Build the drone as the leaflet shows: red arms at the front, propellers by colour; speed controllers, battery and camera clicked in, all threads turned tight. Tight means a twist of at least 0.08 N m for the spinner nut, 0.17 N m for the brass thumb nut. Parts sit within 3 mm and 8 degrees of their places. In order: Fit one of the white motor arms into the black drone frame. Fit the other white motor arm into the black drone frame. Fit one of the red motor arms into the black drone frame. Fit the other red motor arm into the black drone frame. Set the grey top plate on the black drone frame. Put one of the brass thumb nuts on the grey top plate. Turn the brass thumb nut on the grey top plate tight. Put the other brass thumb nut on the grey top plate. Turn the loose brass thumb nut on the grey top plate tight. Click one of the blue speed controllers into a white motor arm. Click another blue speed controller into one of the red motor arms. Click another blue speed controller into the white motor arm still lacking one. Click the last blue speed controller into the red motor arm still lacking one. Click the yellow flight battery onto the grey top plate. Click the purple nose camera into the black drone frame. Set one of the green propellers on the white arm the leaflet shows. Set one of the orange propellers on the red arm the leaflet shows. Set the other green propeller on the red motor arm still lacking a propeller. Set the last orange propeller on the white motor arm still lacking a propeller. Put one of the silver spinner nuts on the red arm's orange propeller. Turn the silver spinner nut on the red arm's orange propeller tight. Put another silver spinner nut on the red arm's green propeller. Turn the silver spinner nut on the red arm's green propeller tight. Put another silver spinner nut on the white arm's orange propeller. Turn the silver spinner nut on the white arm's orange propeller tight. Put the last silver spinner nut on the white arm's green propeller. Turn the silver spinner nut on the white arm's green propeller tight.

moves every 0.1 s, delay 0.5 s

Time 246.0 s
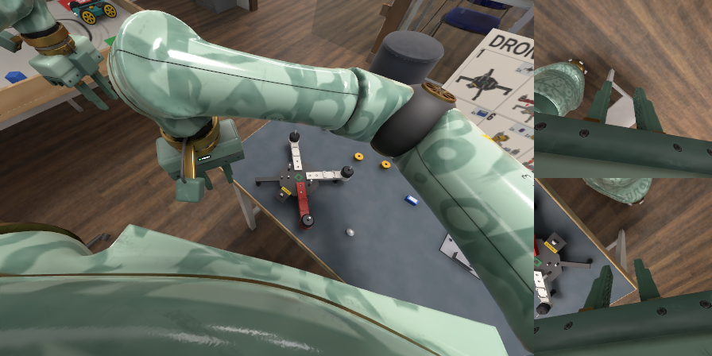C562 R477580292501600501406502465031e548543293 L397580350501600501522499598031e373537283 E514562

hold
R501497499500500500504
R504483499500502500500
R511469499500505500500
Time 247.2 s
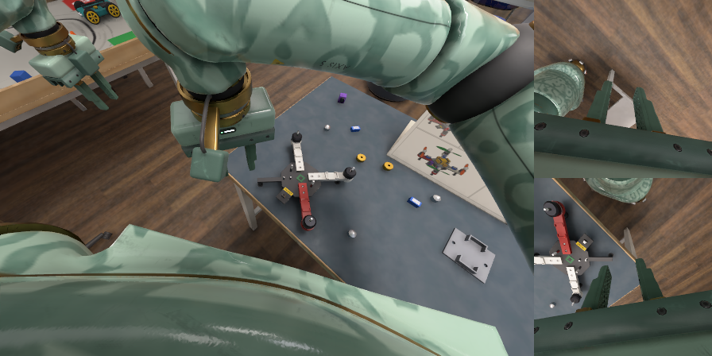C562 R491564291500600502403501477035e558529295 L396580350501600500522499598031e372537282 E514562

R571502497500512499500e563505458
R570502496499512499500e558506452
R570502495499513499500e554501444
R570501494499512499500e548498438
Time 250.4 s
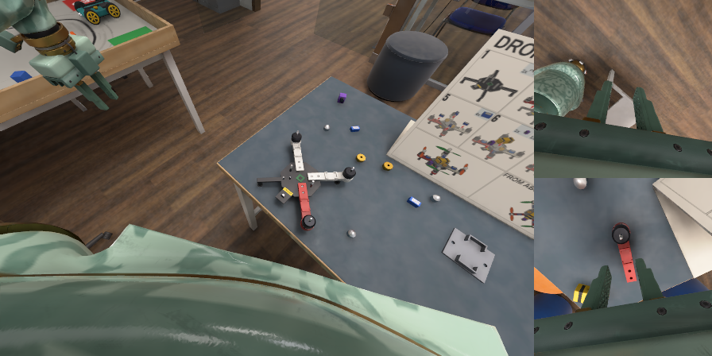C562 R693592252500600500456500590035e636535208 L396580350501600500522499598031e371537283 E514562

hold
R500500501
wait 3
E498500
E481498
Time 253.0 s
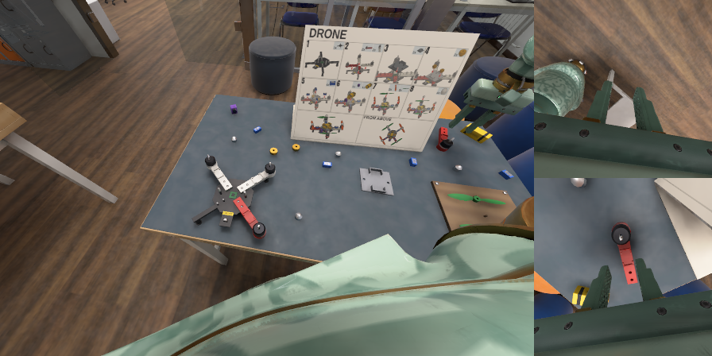C557 R649595357500600500413500549035e627537289 L349581270500600501463499593031e367538200 E480557

hold
R500500499500501500500
R500499499500501500474
hold
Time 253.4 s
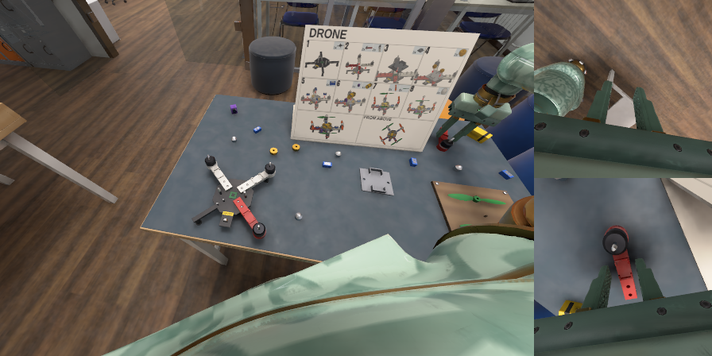C557 R649606358500600499413501549035e625540291 L349581270500600501463499593031e366538200 E480557

hold
hold
R500496500
R500482500
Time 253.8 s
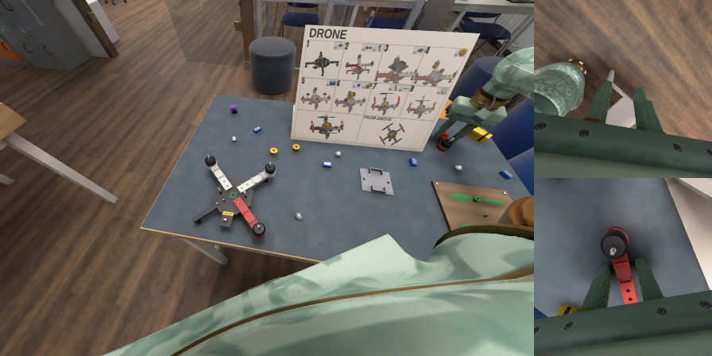C557 R649607358500600500413500550035e625540291 L349581270500600501463499593031e367538200 E480557

R500466499500501500500
R499453497500503500500
R497449494500504500500
R492453485500504500500
R485461477500505500500
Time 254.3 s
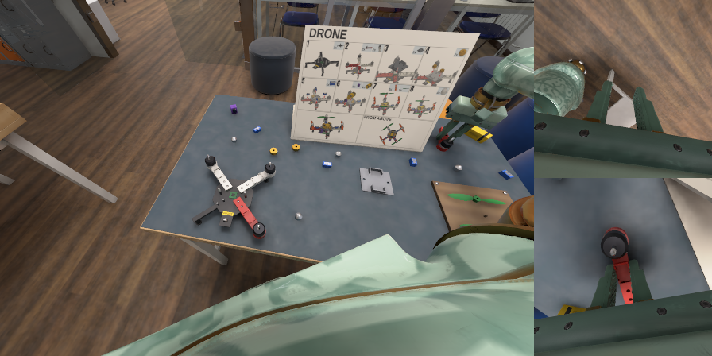C557 R649607358500600500413500550019e625540291 L349581270500600501463499593031e366538200 E480557

R472474473499505500500e513492469
R459487473499505501500e511495471
R451496477499504501500e508499475
R449498479499504501500e505498482
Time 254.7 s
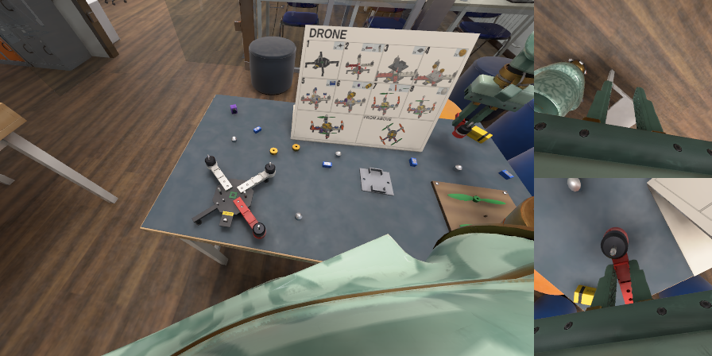C557 R648589357500600500415500553019e627536288 L349581270500600501463499593031e367538200 E480557

R448499481499505501500
R446499482499505501500
R446499483499505501500
R447499483499504501500
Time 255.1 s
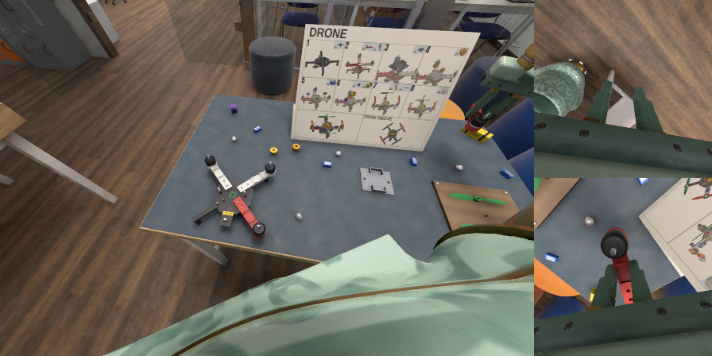C557 R637577347502600501419501559019e632531275 L349581270500600501463499593031e367538200 E480557

R447500483500504501500
R446500483500505501500
R446499483499505501500
R447499483499504501500
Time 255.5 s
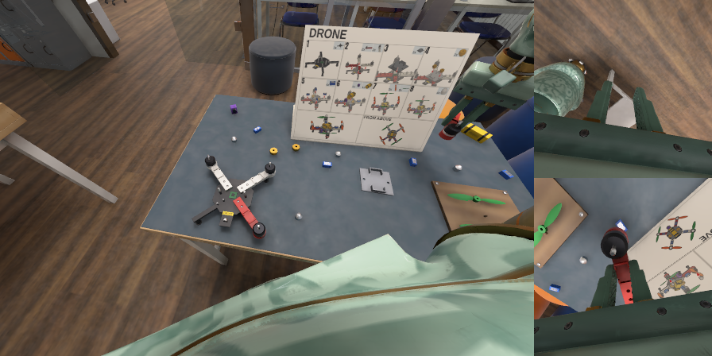C557 R616577340502600501423501564019e634531270 L349581270500600501463499593031e366538200 E480557

R446500483499504501500
R447500482499505501500
R447499482499505501500
R446499483500505501500
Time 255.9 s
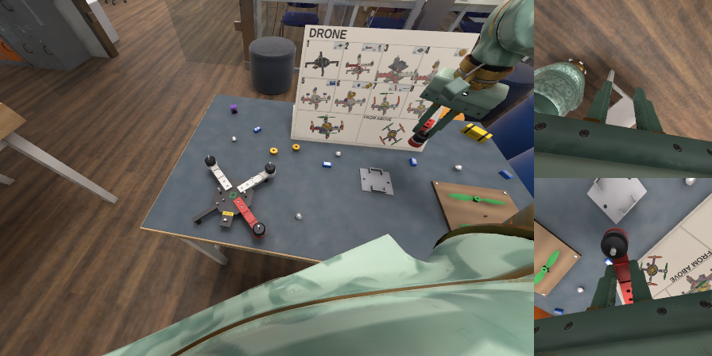C557 R594577333502600501428500569019e633530273 L349581270500600501463499593031e366538200 E480557

R446499483500504501500e473508543
R447499483499504501500
R448498483499505501500
R448499483499505501500
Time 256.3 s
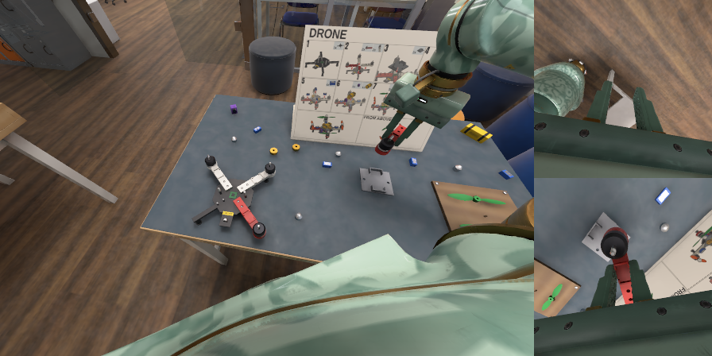C557 R572576326502600501433500574019e629533284 L349581270500600501463499593031e367538200 E480557

R447499483500503501500
R447498483500502501500
R447498483
R448498483
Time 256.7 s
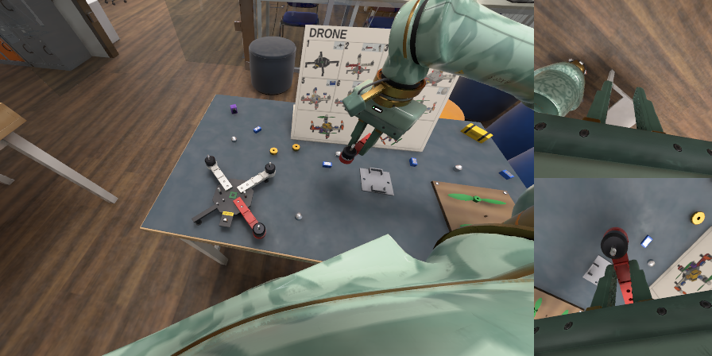C557 R549576320501600501437500578019e617537302 L349581270500600501463499593031e367538200 E480557

R447499483e442498522
R447499483e440499516
R448499483e440497510
R448498483e442496505
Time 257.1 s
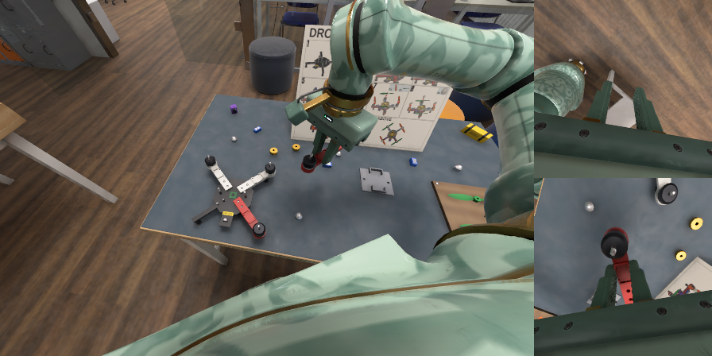C557 R527575313501600502442499581019e597536319 L349581270500600501463499593031e367538200 E480557

R448499483e443498501
R447501483
R448506483
R450512484
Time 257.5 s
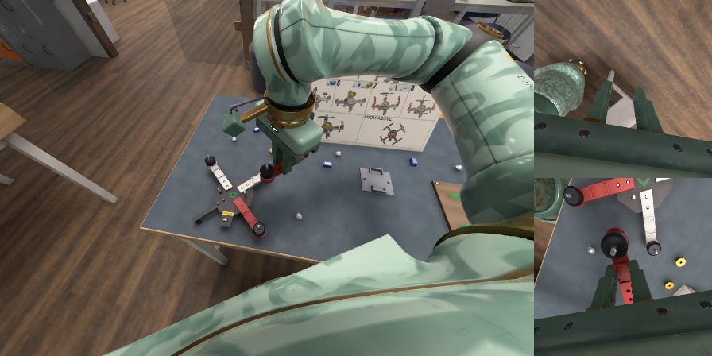C557 R505575306501600501442499581019e572534328 L349581270500600501463499593031e367538200 E480557

R457524486e459523488
R465534489e468534488
R478538493
R490534497
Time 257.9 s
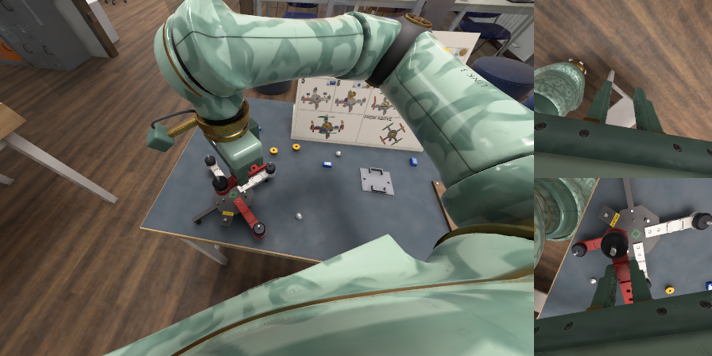C557 R483575299501600502442499581019e548532329 L349581270500600501463500593031e367538200 E480557

R498521499
hold
R500501500
R500500500
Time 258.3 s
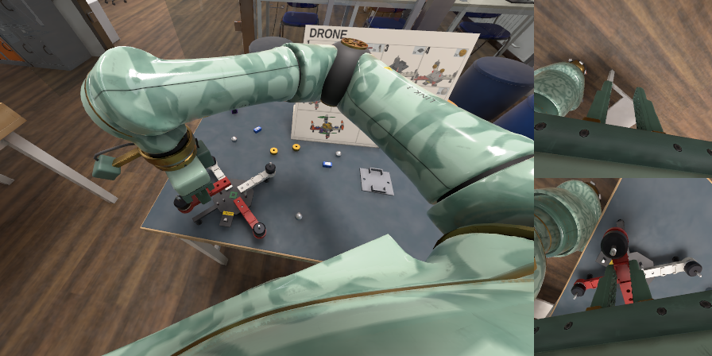C557 R465584294501600502442499581019e529539324 L349581270500600501463499593031e367538200 E480557

hold
R501502500
R500504500
R500505499
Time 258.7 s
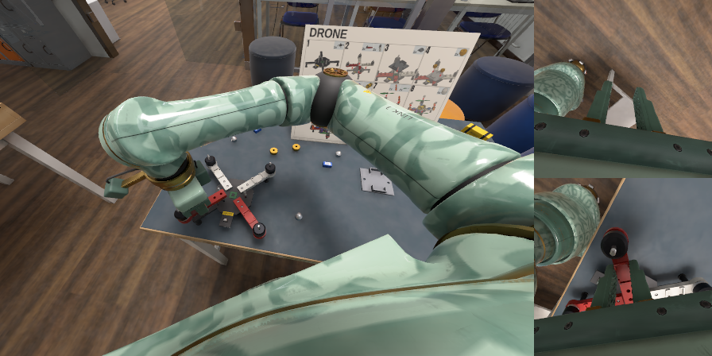C557 R463593293500600502442499581019e527547322 L349581270500600501463499593031e367538200 E480557

R500505499
R501506499
R501505500
R500505500
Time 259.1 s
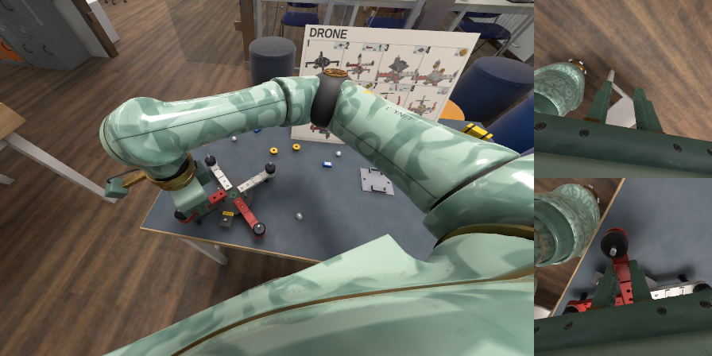C557 R463594293500600502442499581019e528547322 L349581270500600501463499593031e367538200 E480557

R500505499
R500506499
R500505500
R501505500
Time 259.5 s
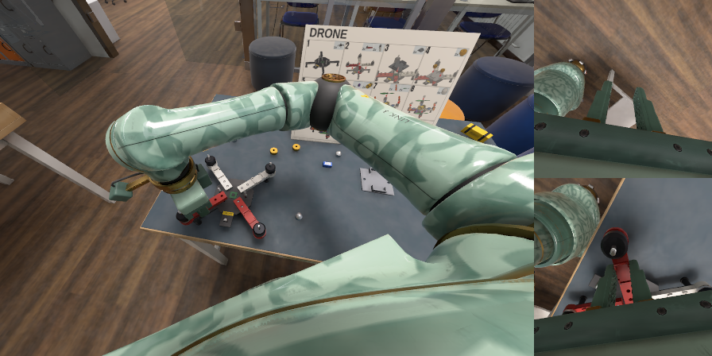C557 R462596293500600502442499581019e528549322 L349581270500600501463499593031e367538200 E480557

R501505500
R500505500
R500507500
R500499500500500500500
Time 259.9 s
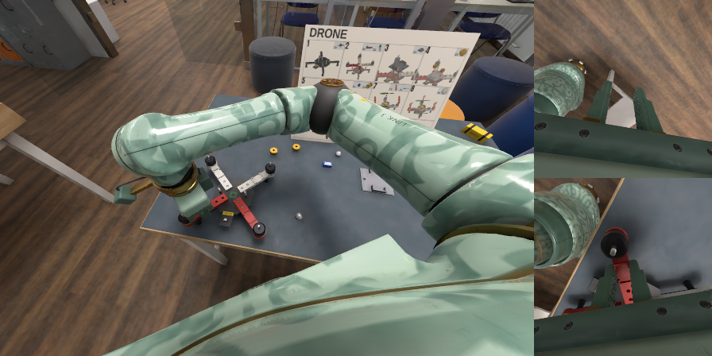C557 R462599293500600502442499581019e528551322 L349581270500600501463499593031e367538200 E480557

hold
hold
hold
hold
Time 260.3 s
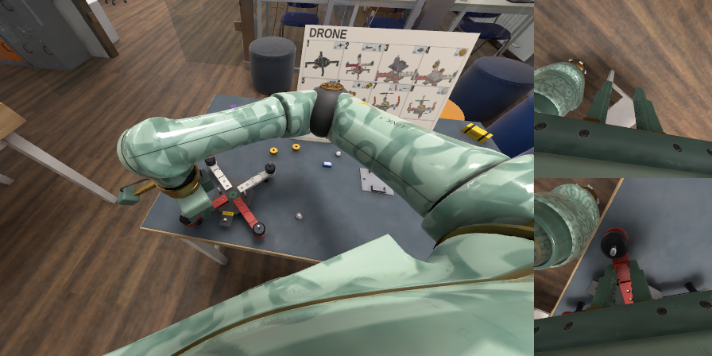C557 R462600293500600501442499581019e528553322 L349581270500600501463499593031e366538200 E480557

hold
R501500499500500500512
hold
hold
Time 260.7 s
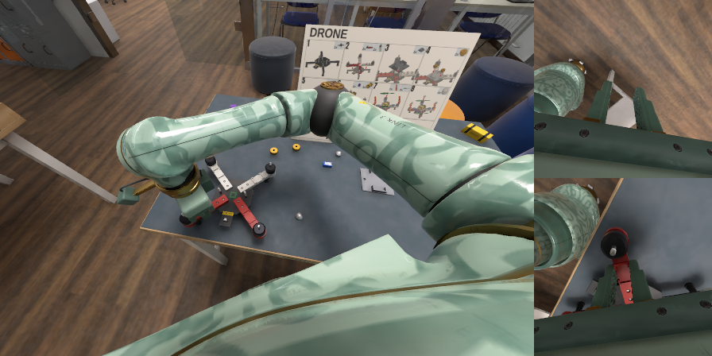C557 R462600293500600501442499581019e528552322 L349581270500600501463499593031e367538200 E480557

hold
R501494500
R502479501
R510467504500503500540
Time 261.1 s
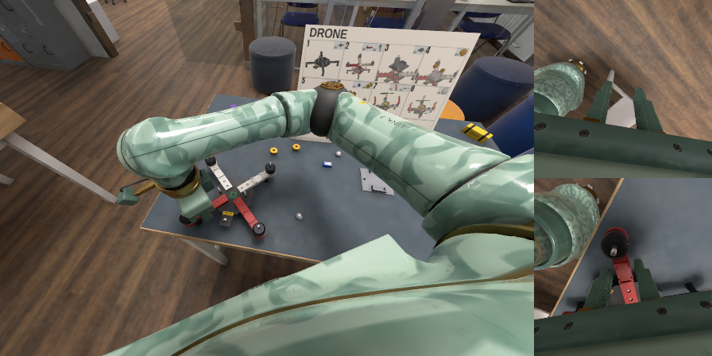C557 R463600293500600501442499581031e528552322 L349581270500600501463499593031e367538200 E480557

R527464510500507499540
R544470517500510499540e542473516
R556480521500512500500e557483515
R561490523500513500500e566491511
R563496524500513499500e569495504
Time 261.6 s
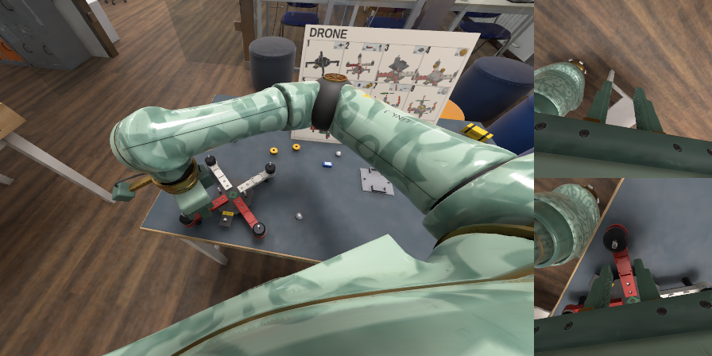C557 R463595293500600501442499581036e528549322 L349581270500600501463499593031e367538200 E480557

R563499524500512499500e570498497
R563500523500512499500e572499491
R563500523500512499500e571500483
R563500523500512498500e570500476
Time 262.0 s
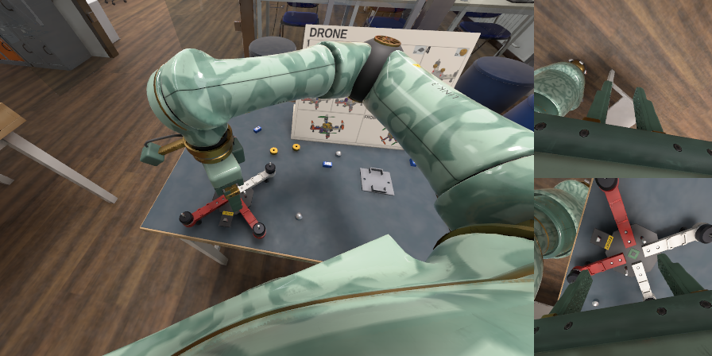C557 R482584300499600502455498589091e544538328 L349581270501600501463499593031e367538200 E480557

R564500522500513498500e569500469
R565500519500513499500
R566500515500512499500
R566500511500512499500
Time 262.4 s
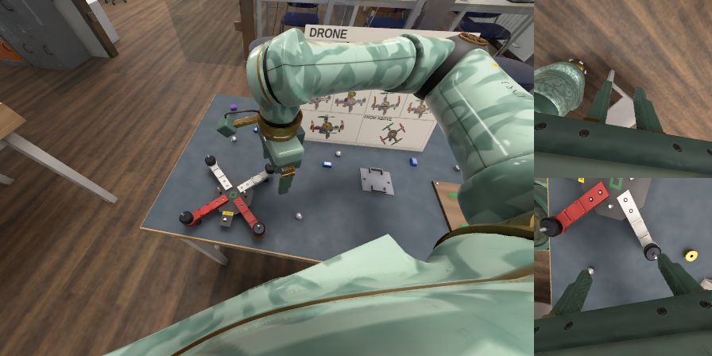C557 R508583310499600502472498596091e574537328 L349581270500600501463499593031e367538200 E480557

R567501505500513499500
R567501500500513499500
R565505495500512499500
R560515493500512498500
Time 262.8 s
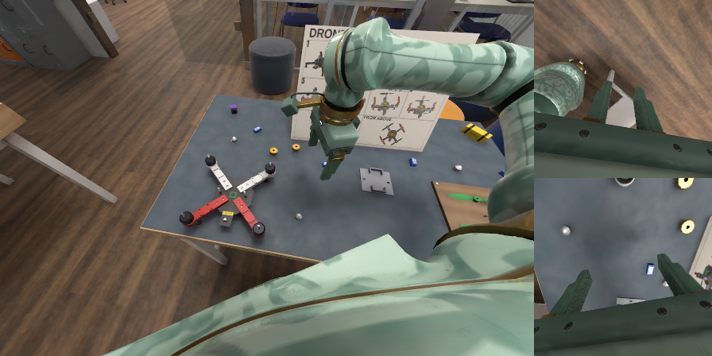C557 R534583319500600502489498599091e603537315 L349582270501600501463499593031e367538200 E480557

R550524493499510498500
R531528496500507499500
R514525498500504500500
R504514499
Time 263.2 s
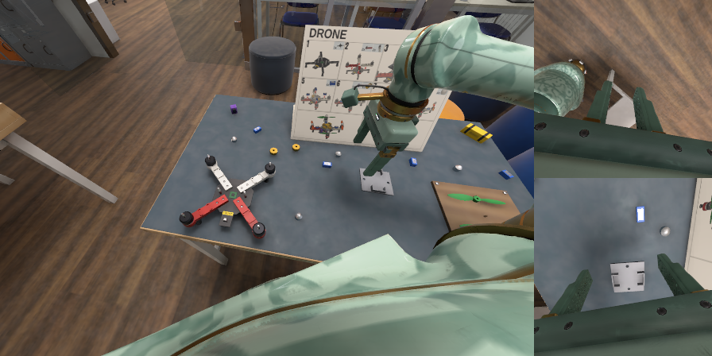C557 R562584320500600501507499600091e625535291 L349581270500600501463499593031e366538200 E480557

hold
hold
R499509500e500505502
R498519501
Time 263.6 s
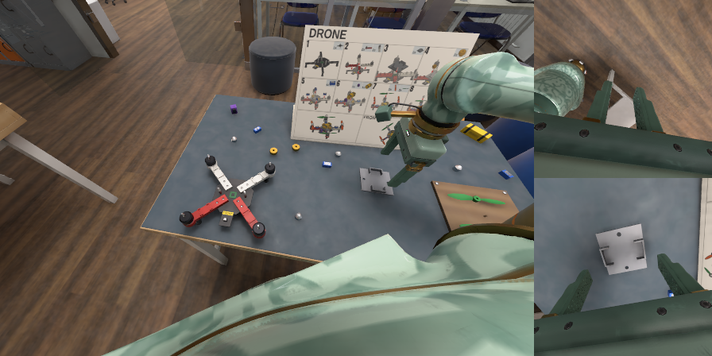C557 R579594318501600501520499598091e633532271 L349581270500600501463499593031e366538200 E480557

R498522501
R499519500501500500500
R500514499
R500509499
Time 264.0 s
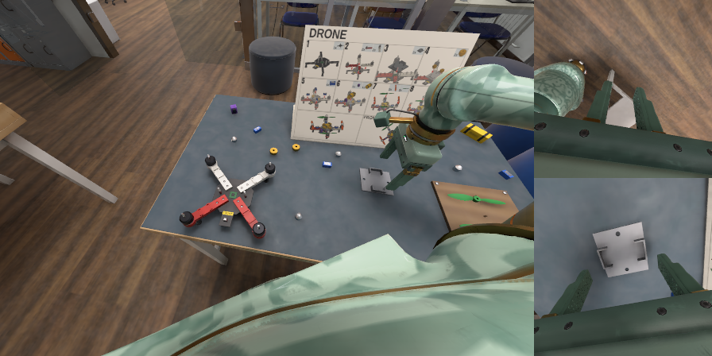C557 R580596318501600501521499598091e634532271 L349581270500600501463499593031e367538200 E480557

hold
R500501500
hold
R500500499500500500473
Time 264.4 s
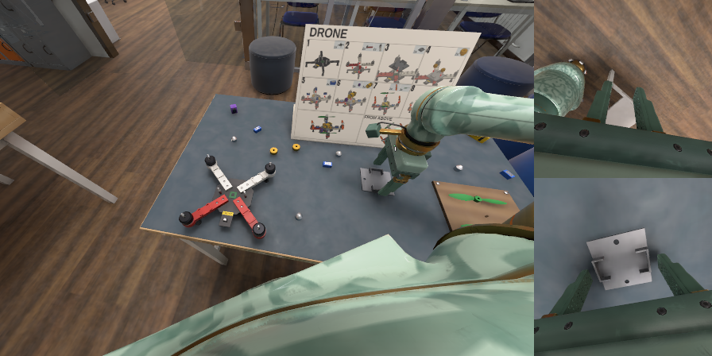C557 R579605318501600501521499598091e633533273 L349581270500600501463499593031e367538200 E480557

hold
hold
hold
R500491500
R499476500
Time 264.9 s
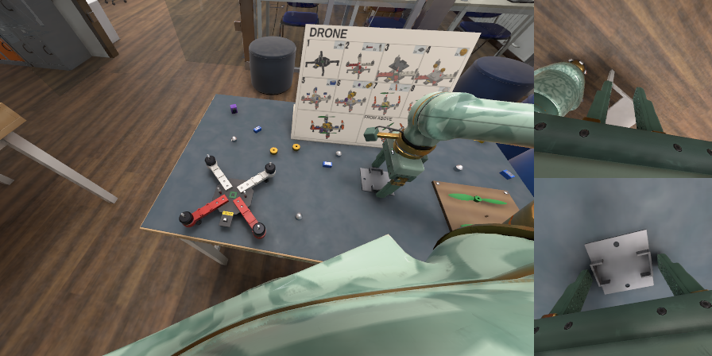C557 R579606318501600501521499598091e633533273 L349581270500600501463499593031e367538200 E480557

R494463501
R486457502500499500500
R475460504
R464469506
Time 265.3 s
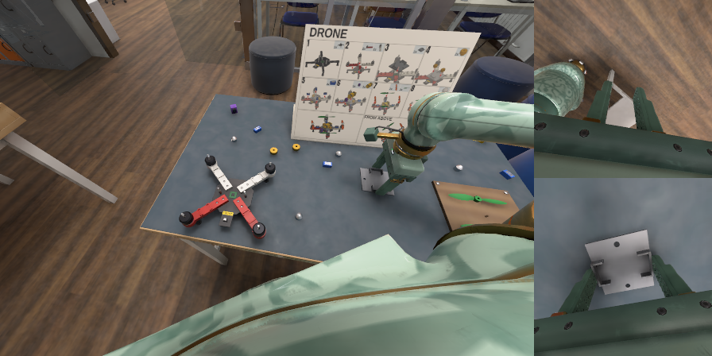C557 R579606318501600501521499598075e633533273 L349581270500600501463499593031e367538200 E480557

R455479507
R450487506e472506554
R449492503e468504551
R449493499500499500500
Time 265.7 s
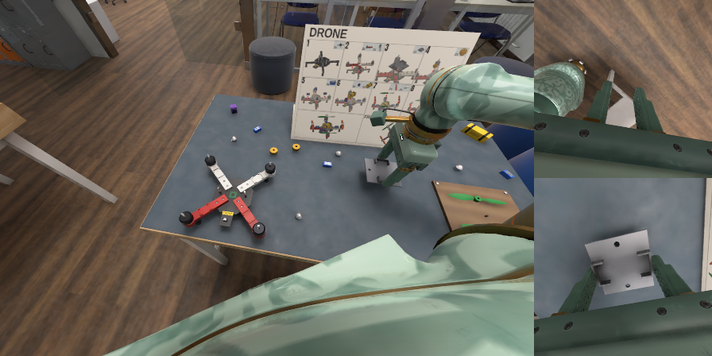C557 R576593319501600502520498598075e633532273 L349581270500600501463499593031e366538200 E480557

R449495495
R449495493500499501500
R450496490
R451496488
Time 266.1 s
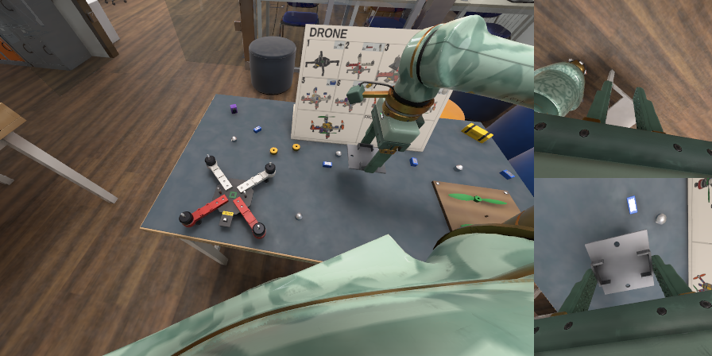C557 R559583321501600501520499598075e625535292 L349581270500600501463499593031e367538200 E480557

R451497486
R451497485
R451497485500499501500
R450496485
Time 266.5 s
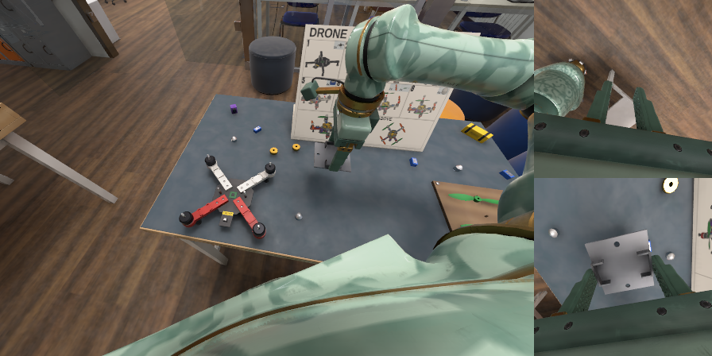C557 R537581320502600501519498598075e608536312 L349581270500600501463499593031e367538200 E480557

R450498486e445496511
R451500485e446501507
R452506485
R454514486500499501500
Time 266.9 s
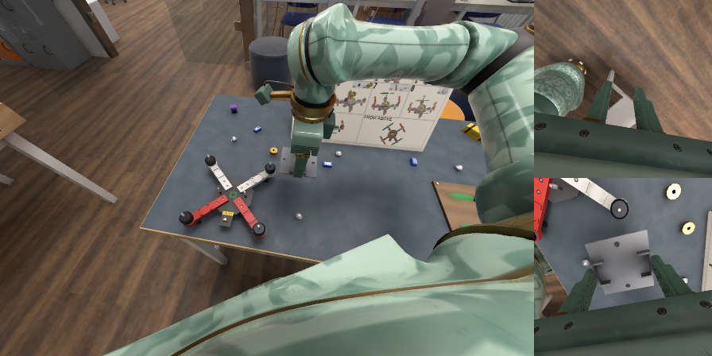C557 R516580315502600502518498598075e587533324 L349581270500600501463499593031e367538200 E480557

R462521489
R476525493
R489522497
R497511500
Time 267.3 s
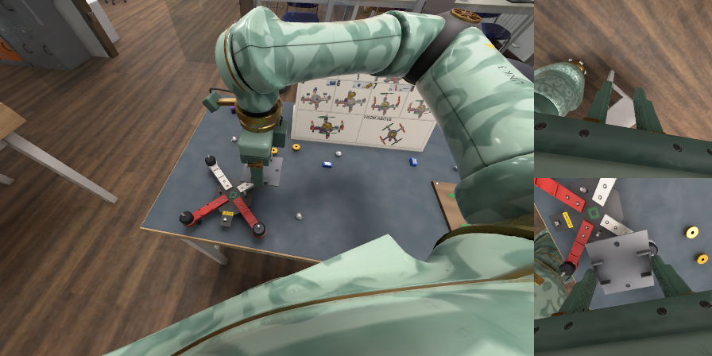C557 R495579309502600502518498598075e563531329 L349581270500600501463499593031e367538200 E480557

hold
hold
hold
R501501500
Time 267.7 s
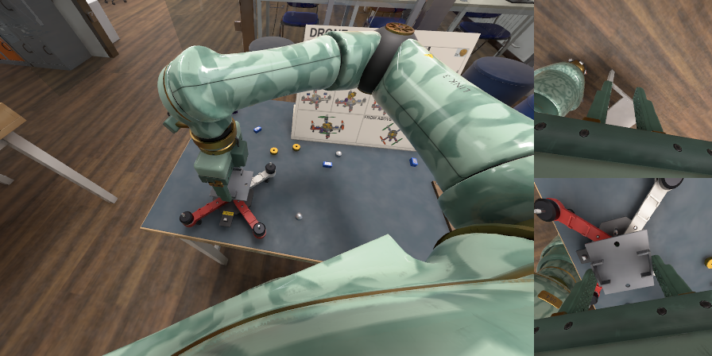C557 R480587304502600502517498599075e546535329 L349581270500600501463499593031e367538200 E480557

R501504500499500500500
R501505500
R501505500
R500505500e500508499
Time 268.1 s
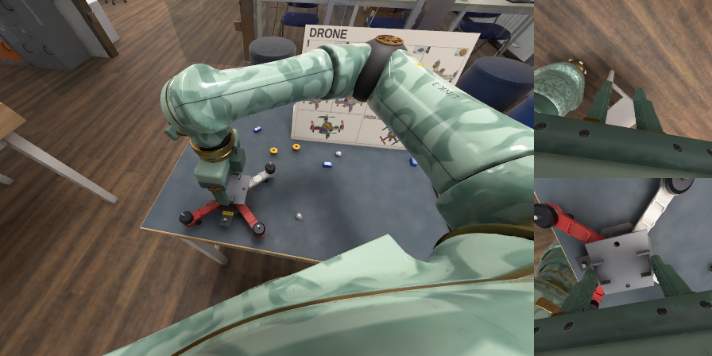C557 R479590304501600502517498599075e546538329 L349581270500600501463499593031e367538200 E480557

R500506499
R500506499
R500505500
R500505500
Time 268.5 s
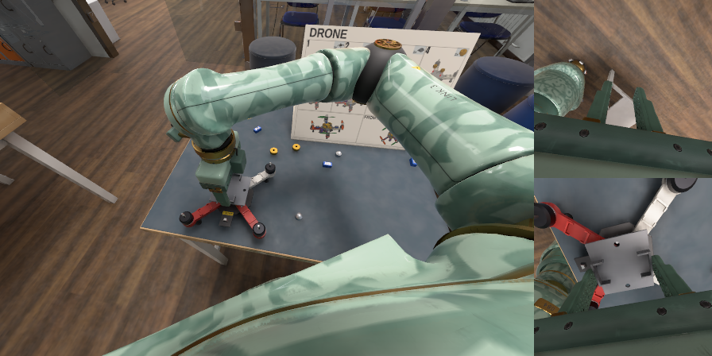C557 R479591304501600501517499599075e546539329 L349581270500600501463499593031e367538200 E480557

R501505499
R501506499
R500506500
R500505500
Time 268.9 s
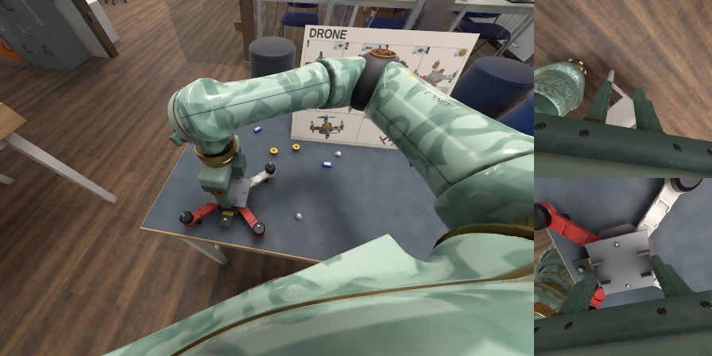C557 R479594304501600501517499599075e546542328 L349581270500600501463499593031e367538200 E480557

R501506500
R501507499
R500500500500500500500
hold
